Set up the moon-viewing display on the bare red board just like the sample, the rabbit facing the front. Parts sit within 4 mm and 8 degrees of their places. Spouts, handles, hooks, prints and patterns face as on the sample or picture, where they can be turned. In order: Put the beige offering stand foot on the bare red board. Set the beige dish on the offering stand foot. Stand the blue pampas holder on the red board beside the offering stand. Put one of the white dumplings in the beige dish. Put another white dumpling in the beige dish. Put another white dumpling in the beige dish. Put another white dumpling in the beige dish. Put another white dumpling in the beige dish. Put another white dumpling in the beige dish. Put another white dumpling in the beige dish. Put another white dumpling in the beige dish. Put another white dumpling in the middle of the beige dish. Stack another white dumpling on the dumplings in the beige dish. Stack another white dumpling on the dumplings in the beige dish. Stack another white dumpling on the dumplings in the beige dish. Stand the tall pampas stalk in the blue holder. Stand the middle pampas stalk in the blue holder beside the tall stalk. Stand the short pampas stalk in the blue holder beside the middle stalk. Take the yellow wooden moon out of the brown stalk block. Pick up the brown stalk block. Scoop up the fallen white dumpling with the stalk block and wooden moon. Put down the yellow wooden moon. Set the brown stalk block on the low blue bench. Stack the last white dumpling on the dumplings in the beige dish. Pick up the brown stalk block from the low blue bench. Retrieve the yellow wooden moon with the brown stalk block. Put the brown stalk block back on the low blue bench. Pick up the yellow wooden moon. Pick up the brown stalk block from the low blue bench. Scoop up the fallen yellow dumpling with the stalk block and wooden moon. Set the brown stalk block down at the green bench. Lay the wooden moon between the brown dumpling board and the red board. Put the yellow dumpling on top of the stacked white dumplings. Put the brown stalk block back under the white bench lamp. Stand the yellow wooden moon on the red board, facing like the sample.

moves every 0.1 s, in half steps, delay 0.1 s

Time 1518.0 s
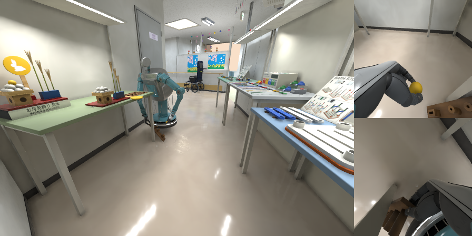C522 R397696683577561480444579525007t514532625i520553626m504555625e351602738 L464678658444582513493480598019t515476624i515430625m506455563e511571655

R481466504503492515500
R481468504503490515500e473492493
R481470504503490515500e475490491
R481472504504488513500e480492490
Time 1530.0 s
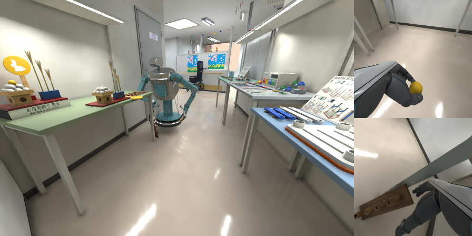C522 R404668689484598508489506401095t515492624i521602626m504602625e349595734 L513678679443582497465480592018t515476624i515430625m506455563e559571690

R506500499491466515500
R506500499491464515500
R506500499491464515500e495492485
R506500499491466515500
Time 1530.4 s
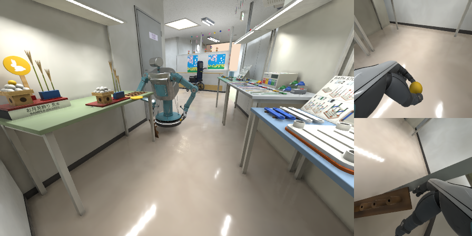C522 R405668689472596495515500401095t515492624i521602626m504602625e348594733 L513678679443582497465480592018t515476624i515430625m506455563e559571690

R506500499491466515500
R506502499491466516500
R504502499491466516500
R504502499491466515500e495492483
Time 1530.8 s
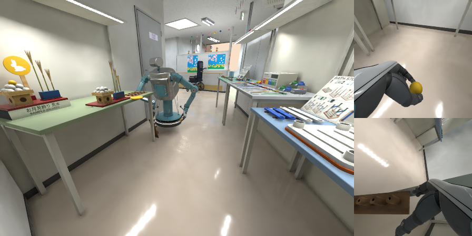C522 R405668688464591481540496408095t515492624i521602626m504602625e347593730 L513678679443582497465480592018t515476624i515430625m506455563e559571690

R504504499491466515500
R506504499489466516500
R506504499489466516500
R504506499489466516500
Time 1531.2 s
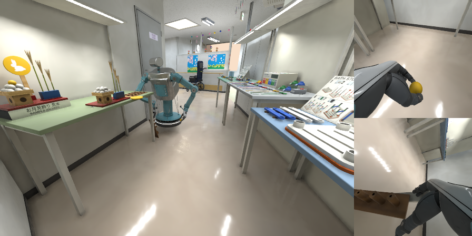C522 R406668687461585464562496422095t515492624i521602626m504602625e346592727 L513678679443582497465480592018t515476624i515430625m506455563e559571690

R502510498488466518500e498500508
R502514498488470520500e504506511
R502524498484478519500e515516517
R505536497480488516500e530528524
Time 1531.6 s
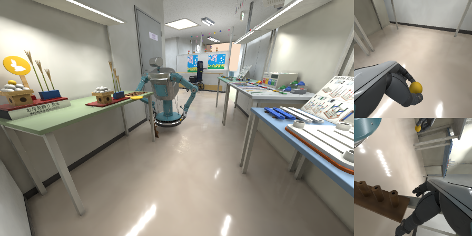C522 R407670686461576448579499439095t515492624i521602626m504602625e346591728 L513677679443582497465480592018t515476624i515430625m506455563e559571690

R505544497478494516500e544534525
R503548496478498516500e556534517
R503550496476500516500
R503548495476500516500
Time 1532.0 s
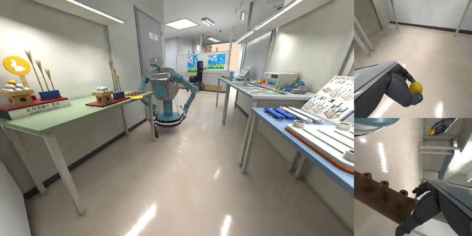C522 R408678685456561435583501444095t515492624i521602626m504602625e355598732 L513678679443582497465480592018t515476624i515430625m506455563e559571690

R502544492481500513500
R498538491488500510500e559520522
R493528493493500505500e539512520
R493520495e522506513
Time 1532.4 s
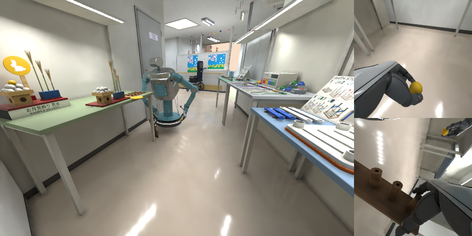C522 R408687683451547427583500444095t515492624i521602626m504602625e369604736 L513678679443582497465480592018t515476624i515430625m506455563e559571690

R495510495
hold
hold
hold
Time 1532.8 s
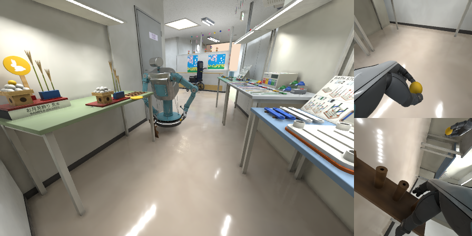C522 R407690682451546426583500444095t515492624i521602626m504602625e372604738 L513678679443582497465480592018t515476624i515430625m506455563e559571690

R498504498497500504500t500503500i500498500m500497500
R497506495495500505500
R499506496493500505500i500498500m500499500
R497506495493500505500t500505501i500498500m500498500
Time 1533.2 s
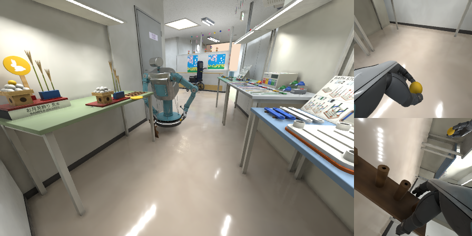C522 R406690681450543425583501444090t515495624i521599626m504599625e374605738 L513678679443582497465480592018t515476624i515430625m506455563e559571690

Rt500501500i500499500m500499500
R500500500498500502500
Rt500498499
hold
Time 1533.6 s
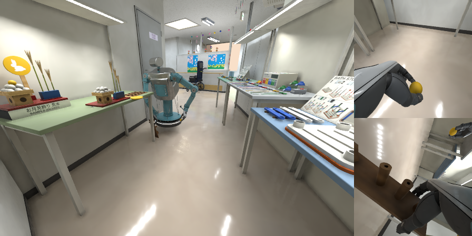C522 R406691681449540424583500444087t515496625i521598626m504599625e378605738 L513678679443582497465480592018t515476624i515430625m506455563e559571690

Rt500499500
R500504498495502503500
R500504498491502506500
R500500500491500504500
hold
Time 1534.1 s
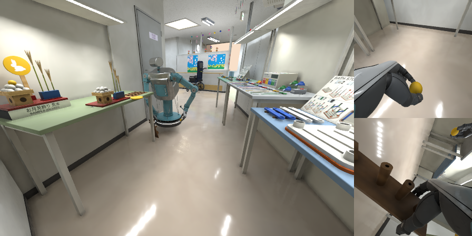C522 R406691681447536423583500444089t515495624i521598626m504599625e383606739 L513678679443582497465480592018t515476624i515430625m506455563e559571690

R500500500
hold
Rt500503500i500499500m500497500
Rt500508500i500493500m500491500
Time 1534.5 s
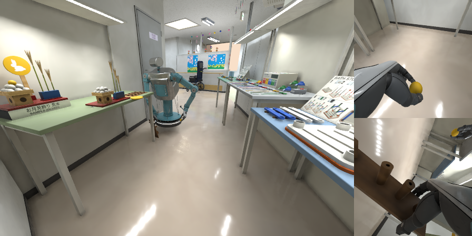C522 R406691681447534422583500444088t515495624i521598626m504599625e384606739 L513678679443582497465480592018t515476624i515430625m506455563e559571690

Rt500511500i500489500m500488500
Rt500504500m500495500
Rt500504501i500501500m500499500
Rt500515501i500497501m500498500
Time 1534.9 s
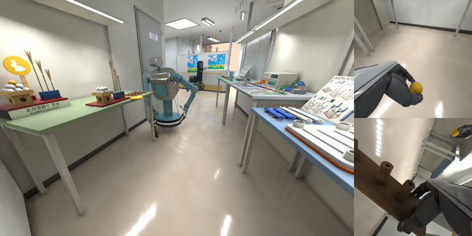C522 R406691681447534422583500444077t515499624i521591626m504591625e384606739 L513678679443582497465480592018t515476624i515430625m506455563e559571690

Rt501525500i500490501m500494500
Rt501525499i500486500m500491499
Ri499485500m500490499
hold
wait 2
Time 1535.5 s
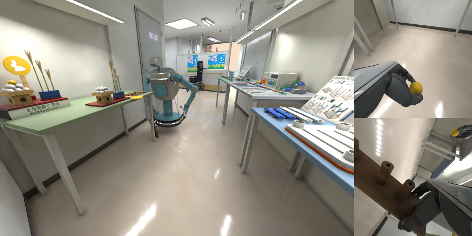C522 R406691681447534422583500444075t515503625i521592626m504593625e384606739 L513678679443582497465480592018t515476624i515430625m506455563e559571690

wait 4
R500494502
R501488504
R501486504
R502486502
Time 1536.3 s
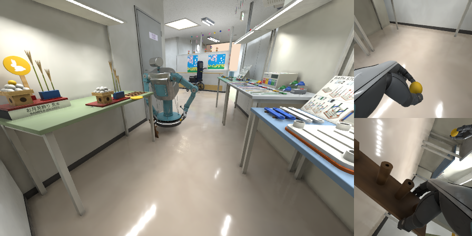C522 R406690681447534422583500444075t516503625i521592626m504592625e381606739 L513678679443582497465480592018t515476624i515430625m506455563e559571690

R502490502t498524499
hold
hold
R500498500
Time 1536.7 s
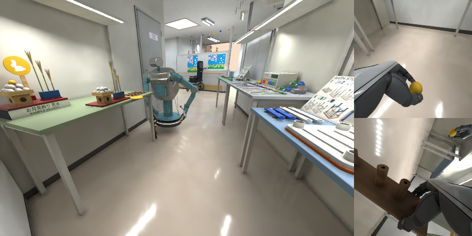C522 R406688682447534422583500444075t516503625i521592626m504592625e378606739 L513678679443582497465480592018t515476624i515430625m506455563e559571690

hold
hold
R495496505 L498498500
R489492512500502500500 L496494501498500502500
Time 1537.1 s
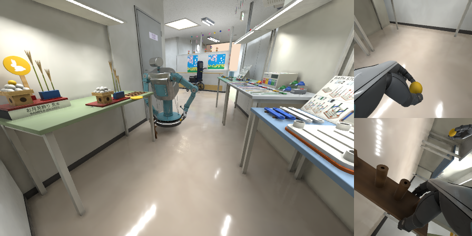C522 R406688682447534422583500444075t516503625i521592626m504592625e378606739 L513678679443582497465480592018t515476624i515430625m506455563e559571690

R477486522500504502500 L496490501
R467478530500504502500 L493486503496500501500
R455472540500506502500 L489482502493500503500
R452468547498506502500 L487478504493500503500
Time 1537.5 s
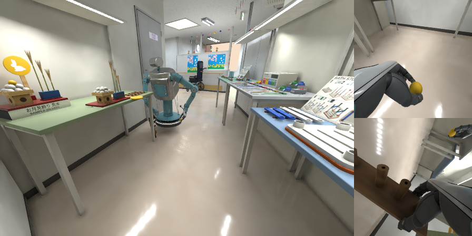C522 R402685686445534423582501442075t516503625i521592626m504592625e371605741 L512676679442581495466481592018t515476624i515430625m506455563e559570690

R451466549498506502500 L487478504493500503500
R451466549498506500500e444484523 L487478502493500503500
R449468549498508502500e449482522 L487478502493500503500
R449468549498508502500 L487478504495500505500
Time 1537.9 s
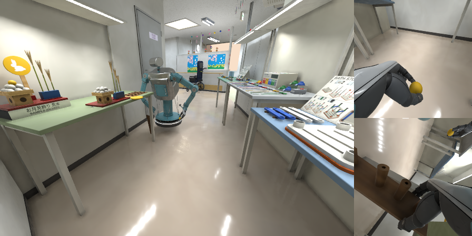C522 R391678696442532425579500439075t516503625i521592626m504592625e358602747 L509671679441580491466485593018t515476624i515430625m506455563e560569690

R449468549498506502500 L487478504493500505500
R450466547498506502500 L489478502493500503500
R450468547500508502500 L487478502493500503500
R451468549498508502500 L487478504493500503500
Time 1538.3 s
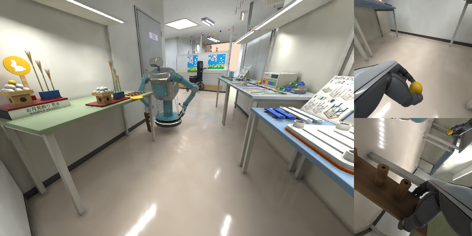C522 R380671707438531428576500435075t516503625i521592626m504592625e348597753 L507666680439578487466489593018t515476624i515430625m506455563e561568691

R449468549498506502500 L487478504493500503500
R452468547498506502500t498523499i500485501m501490500 L489480504493500503500
R455470542498506502500 L489482502493500503500
R462474537498506502500 L489484502495500503500
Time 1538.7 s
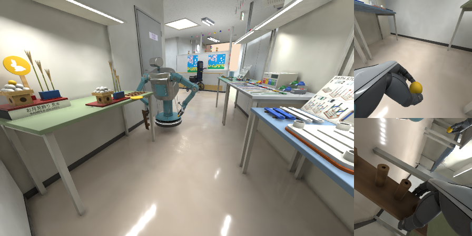C522 R370664717434530431572500431075t515503625i521592626m504592625e340591760 L504661680437576484466493594018t515476624i515430625m506455563e561567691

R472482527 L494488501
R484488517 L496492501498500502500
R494494509500502500500
R497498504
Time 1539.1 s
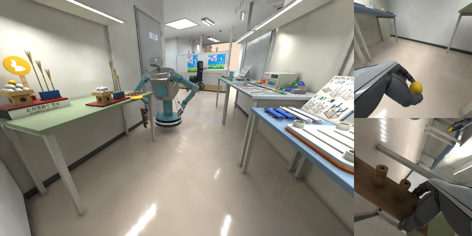C522 R363660723432528432571500429075t514503625i522592626m505593625e336587764 L502659680436575482467495594018t515476624i515430625m506455563e561567692

hold
hold
R500496498497498504500 Lt499490498
R499492496492498509500t501523499
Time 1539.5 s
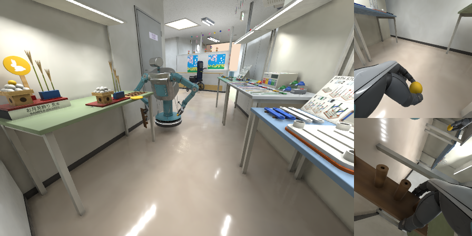C522 R363660723431528433570500428075t514503625i522592626m505593625e336587764 L502659680436575481467495594018t515476624i515430625m506455563e561567692

R497486493487496514500
R496482491482496517500e510506512
R496484491485496515500e509504516
R497488495490498510500e508502512
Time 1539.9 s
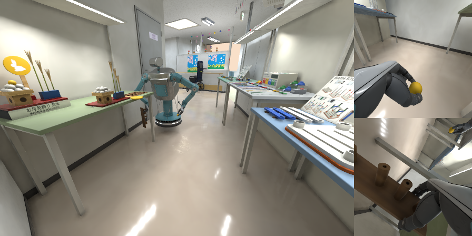C522 R362657722431516429572500430075t516503625i522592626m505592625e337588765 L502659680436575481467495594018t513476624i515430625m506455563e561567692

Re503500505 Lt502490498
hold
hold
hold
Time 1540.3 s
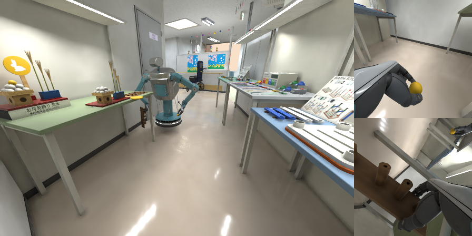C522 R362655721431510428572500431075t516503625i522592626m505592625e338589766 L502659680436575481467495594018t514476624i515430625m506455563e561567692

R500496500 L500498500
R500490498e502490513 L500492500e501490504
R500482498498500502500e504478523 L500482500e504480511
R498472500e505468525 L500474500e507472516
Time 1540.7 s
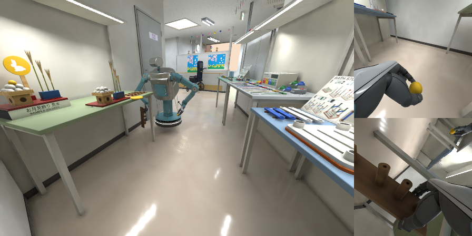C522 R362655721431510428572500431075t516503625i522592626m505592625e338588767 L502658680436575481467495594018t514476624i515430625m506455563e561566692

R498466500e505460525 L500466498e507464518
R500456500e505452525 L500458498e508458520
R502450502e503448527 L500452500e511452518
R500446500e499446526 L500448500e511452516
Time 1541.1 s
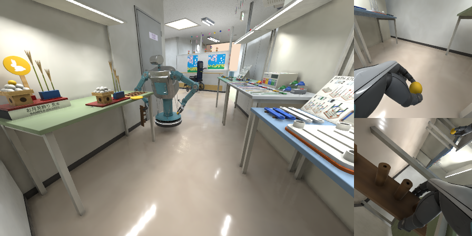C522 R362647721431509428572500431075t516503625i522592626m505592625e339580773 L502651680436575481467495594018t514476624i515430625m506455563e563559696

R500448500e500448522 L500450500498500502500e509454514
R500454500e504454519 L500456500e507458516
R500458500e507456518 L500458500e507458516
R500458500e507456518 L500458500e507458516
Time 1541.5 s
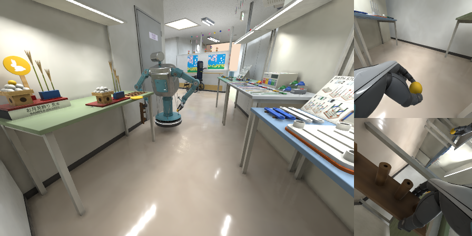C522 R362636721431509428572500431075t516503625i522592626m505592625e339569778 L502640680436574481467496594018t514476624i515430625m506455563e565549699

R500458500e507456516 L500460502e505458515
R500458500e507456514 L500458500e505458515
R500456500e505454515 L500454500e507456514
R500456500e505456515 L500456500e507458514
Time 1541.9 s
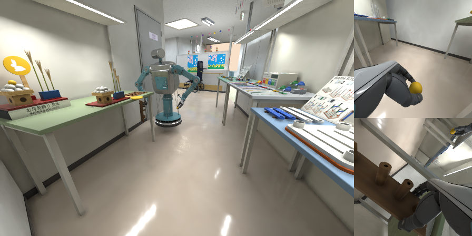C522 R362628721431509428572500431075t516503625i522592626m505592625e341560781 L502631680436574480466496594018t514476624i515430625m506455563e566540702

R500458500e505458513 L500460500e505460513
R500456500e505456515 L500458500e505460513
R500456500e505456515 L500458500e505458513
R500458502e507458514 L500460502e505460513
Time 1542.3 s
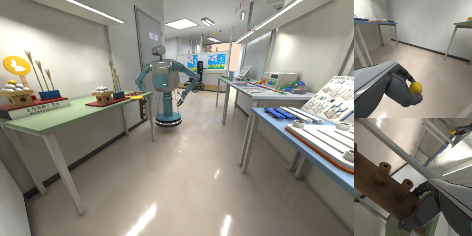C522 R362619720431509428572500431075t516503625i522592626m505592625e342550784 L502622680436574480466496594018t514476624i515430625m506455563e568531705

R500458500e507458514 L500458502t502489498e505460513
R502458500e508458512 L500460500e505460513
R502458500e506456511 L500458498e505458513
R500458500e505456513 L500458500e505458513
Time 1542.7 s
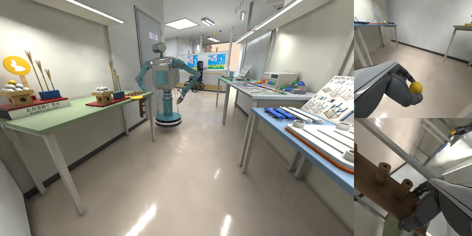C522 R362610721431509428572500431075t516503625i522592626m505592625e343541787 L502613680436574480466496594018t515476624i515430625m506455563e569523708

R500456500e505456513 L502458502e506458511
R500458502e505456513 L502458500e505458513
R500458502e505456513 L500458500502500498500e505458513
R500456500e505456513 L500458500e504458511
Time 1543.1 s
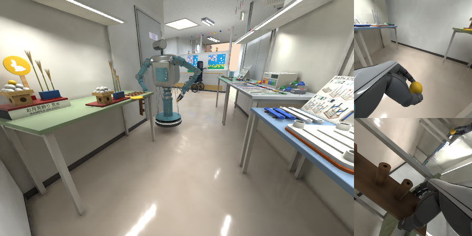C522 R362601721431509428572500431075t516503625i522592626m505592625e345532790 L502604680436574480466496594018t515476624i515430625m506455563e570514711

R500458500e507458514 L500458500500500500500e504460513
R502460500e507458514 L500460500e504462513
R502460500e507460514 L500460502e504462513
R500460500e507460514 L500462502e504462513
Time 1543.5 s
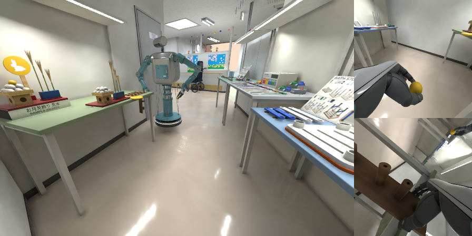C522 R362592721431509428572500431075t516503625i522592626m505592625e346523792 L502595680436574481466495594018t515476624i515430625m506455563e570505713

R500466502e510462510 L500466500e501466515
R500474500e513468509 L502474500e499472516
R502484500502500500500e511480508 L502484500e499482514
Re504490509 L500494502502500500500e500492508
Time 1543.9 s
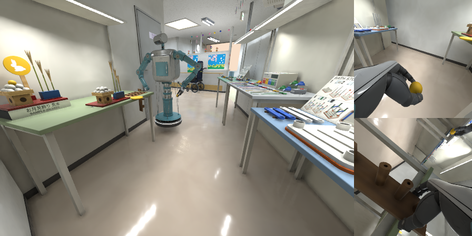C522 R362585721431509428572500431075t516503625i522592626m505592625e349516795 L502588680436574481466495594018t515476624i515430625m506455563e571498716

R500496500 L500498500e502498502
hold
hold
hold
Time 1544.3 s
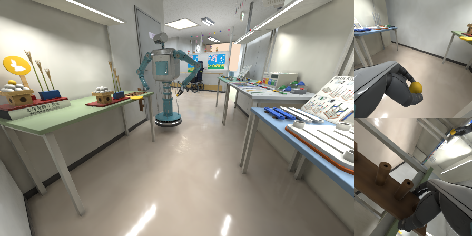C522 R362584721431510428572501431075t516503625i522592626m505592625e349515796 L502588680436575482466494594018t515476624i515430625m506455563e571497718

hold
B500503500
B500511499
B500520499
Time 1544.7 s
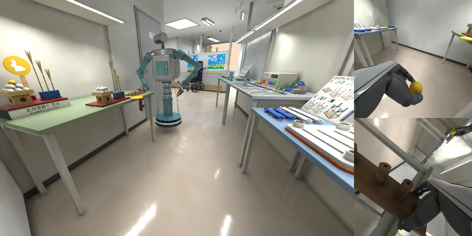C522 R362584721431510428572501431075t516503625i522592626m505592625e350515795 L503587680436575482466494594018t515476624i515430625m506455563e571497717

L502500498500500500500 B500529499
B500537499
L500500500 B500545499
B500551499
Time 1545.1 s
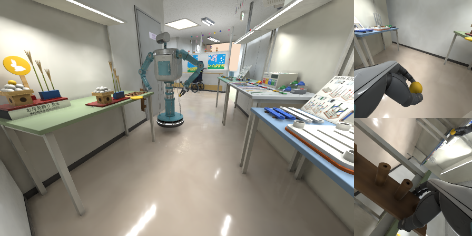C522 R373584717431509428572501431075t516503625i522592626m505592625e361515791 L513587675436575482467495594018t515476624i515430625m506455563e582497712

B500557499
B500562498
B500565498
B500567498
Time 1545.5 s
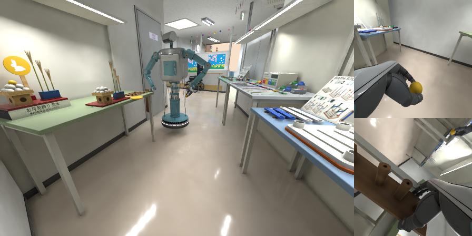C522 R395584707431509429572501430075t516503625i522592626m505592625e383515781 L535587665436575482467495594018t515476624i515430625m506455563e604497702

B500568499
B499568498
B499567498
B500565498
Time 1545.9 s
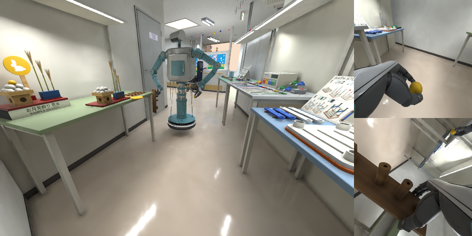C522 R423584695430509429571501430075t516503625i522592626m505592625e411515770 L562587653436575482468495594018t515476624i515430625m506455563e631497689

B500561499
B500556499
B500550499
B500544498
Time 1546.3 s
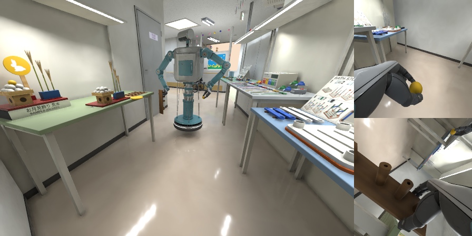C522 R447584684430509429571501430075t516503625i522592626m505592625e436515759 L587587641436575483468494595018t515476624i515430625m506455563e656497677

B500537499
B500528499
B500519500
B500511500
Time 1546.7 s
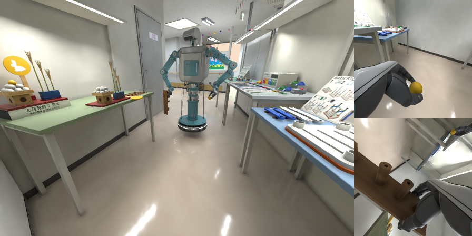C522 R463584678430509430571501429075t516503625i522592626m505592625e451515753 L602588634436575483468494595018t515476624i515430625m506455563e671497670

hold
hold
hold
hold
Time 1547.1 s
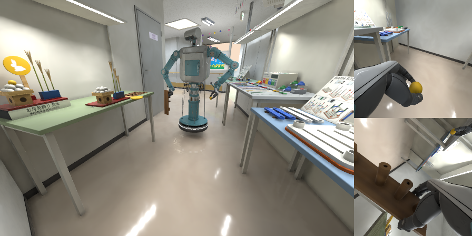C522 R465584677430509430571501429075t516503625i522592626m505592625e454515752 L604587633436575483468495595018t515476624i515430625m506455563e674497669

hold
R498488491500502500500
R493472482500504500500
R486450467500508500500
